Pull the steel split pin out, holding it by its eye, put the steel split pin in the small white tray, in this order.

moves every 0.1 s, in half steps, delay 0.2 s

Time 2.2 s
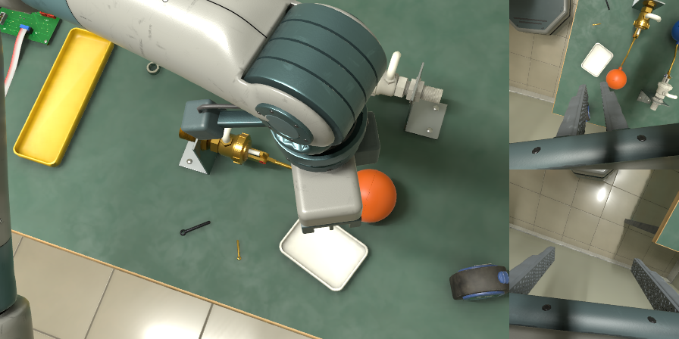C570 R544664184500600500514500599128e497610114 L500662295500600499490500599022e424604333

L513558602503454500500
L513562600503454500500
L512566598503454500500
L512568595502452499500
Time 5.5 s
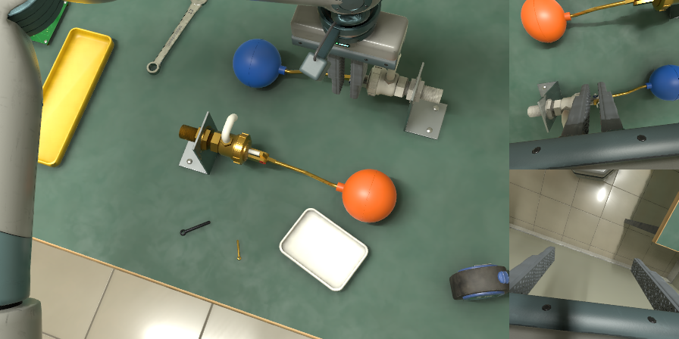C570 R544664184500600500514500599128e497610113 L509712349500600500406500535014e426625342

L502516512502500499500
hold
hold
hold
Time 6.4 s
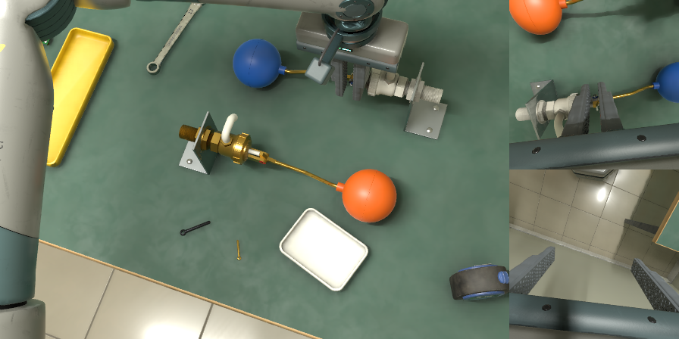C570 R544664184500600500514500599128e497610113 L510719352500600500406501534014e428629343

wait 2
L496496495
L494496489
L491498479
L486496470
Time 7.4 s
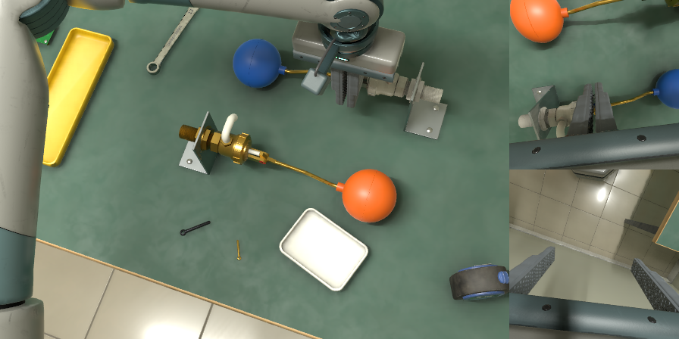C570 R544664184500600500514500599128e497610113 L509719349501600500406501534005e426627342

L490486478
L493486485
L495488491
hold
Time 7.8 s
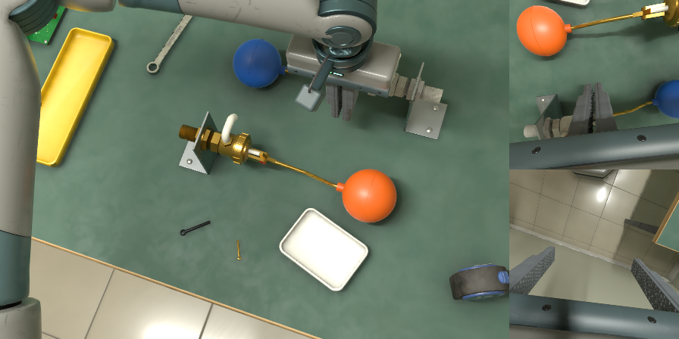C570 R544664184500600500514500599128e497610113 L507718343501600500406501534005e425625342

hold
hold
L497490493
L495480484
L491466466
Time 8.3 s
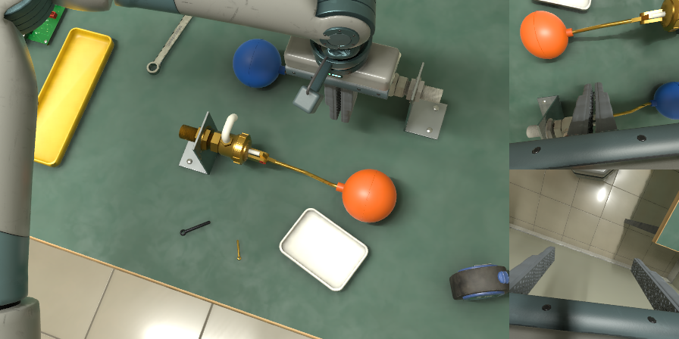C570 R544664184500600500514500599128e497610114 L507717342500600500406501534005e424624341

L486454447
L481448423e491466489
L478450402e493464488
L476464384
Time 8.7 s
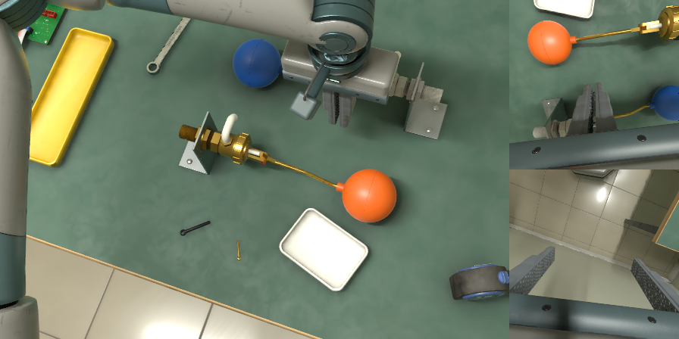C570 R544664184500600500514500599128e497610113 L506713338501600500406501534005e423621341

L475480376
L474504375
L473526378
L475552386498502501500
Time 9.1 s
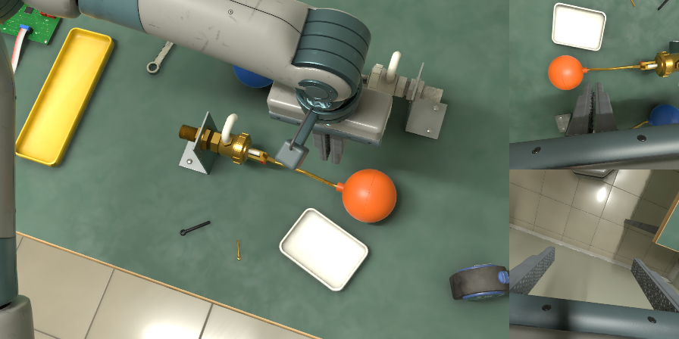C570 R544664184500600500514500599128e497609113 L502706321501600501406500534005e422615339

L478568399
L484578420
L488574440
L490558462
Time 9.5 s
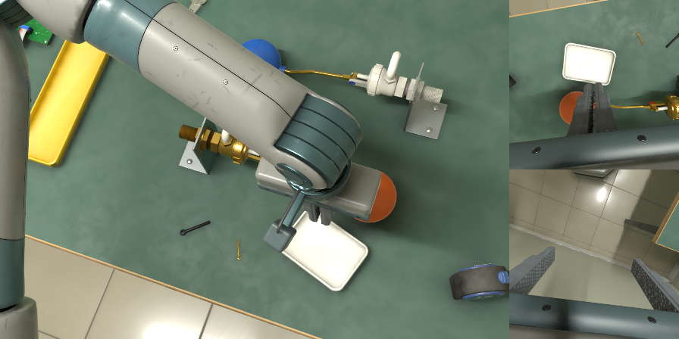C570 R544664184500600500514500599128e498609114 L498712304500600501406500534005e427618339

L492540478
L494522489
hold
hold
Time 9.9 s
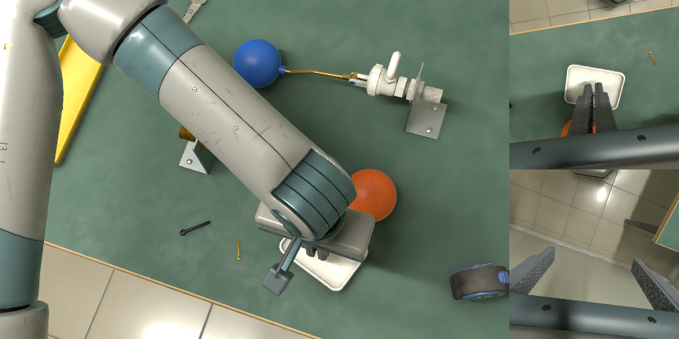C570 R544664184500600500514500599128e498609114 L497724294500600500406500535005e432627341

hold
hold
L499506498
L499516498
L499530498
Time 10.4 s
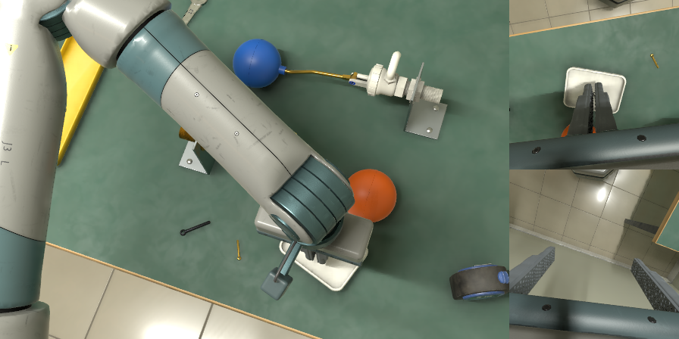C570 R544664184500600500514500599128e497609114 L496726294500600500406500535005e433628342

L499538498
L497536500
L497528500
L497514500
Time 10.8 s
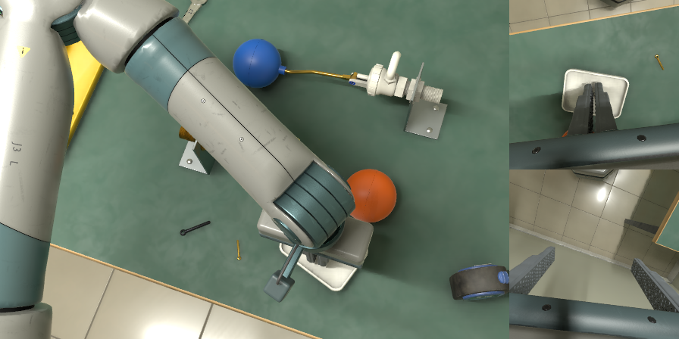C570 R544664184500600500514500599128e497609114 L496730294500600500406500535005e434631342

hold
hold
hold
L499498498500500500515
hold
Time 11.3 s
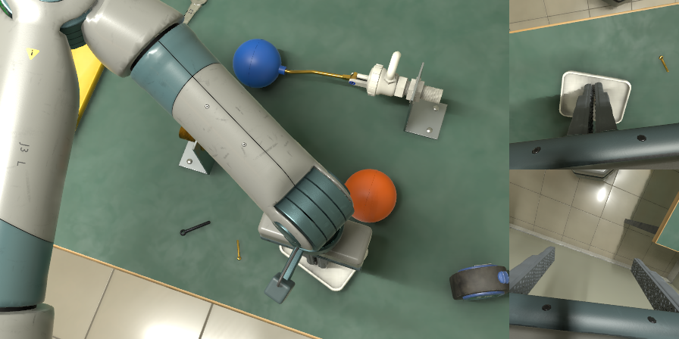C570 R544664184500600500514500599128e498609114 L496734294500600500406500535005e435633343

hold
hold
L497492500
L497484500
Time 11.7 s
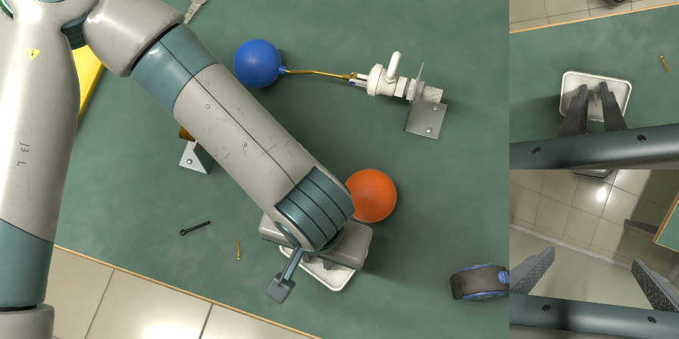C570 R544664184500600500514500599128e498609114 L496734294500600500406500535020e435633343

L497464500
L497442497
L497416497
L497396497
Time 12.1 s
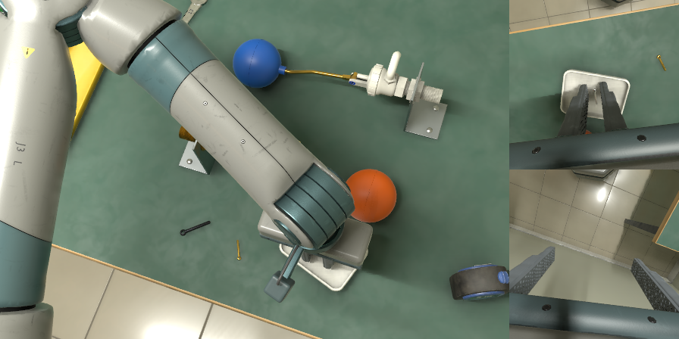C570 R544664184500600500514500599128e497609114 L496731294500600500406500535020e434632342

L499388498
L497394500
L497414497
L497438497
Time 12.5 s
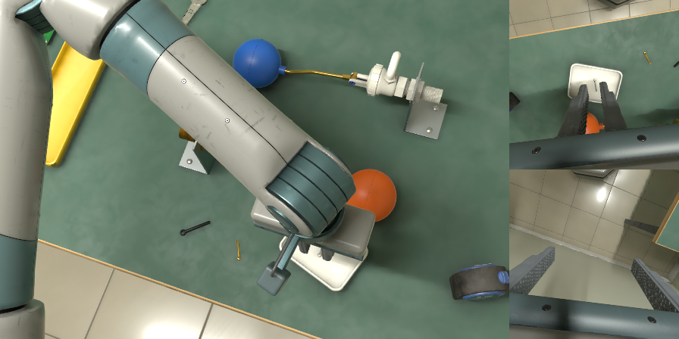C570 R544664184500600500514500599128e498609114 L496714294500600500406500535020e430622340

L499460498
hold
L497490500
hold
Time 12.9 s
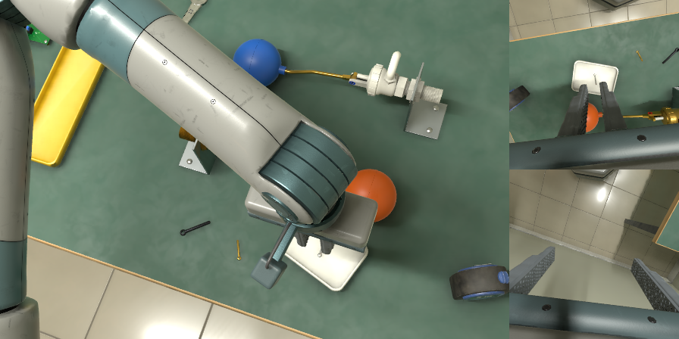C570 R544664184500600500514500599128e498609114 L496704294500600500406500535020e427617339

hold
hold
hold
hold
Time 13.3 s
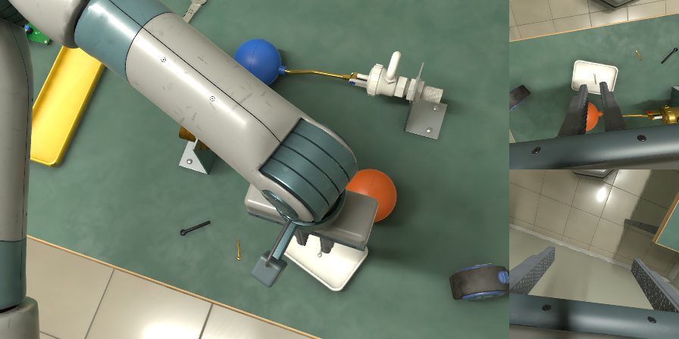C570 R544664184500600500514500599128e498609114 L496704294500600500406500535020e427616339

hold
hold
hold
hold
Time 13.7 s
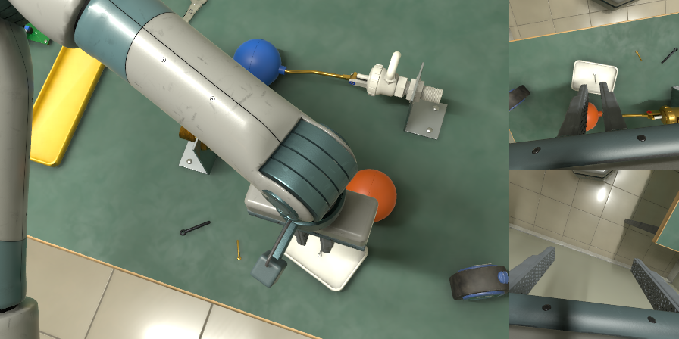C570 R544664184500600500514500599128e498609114 L496704294500600500406500535020e427616339

done
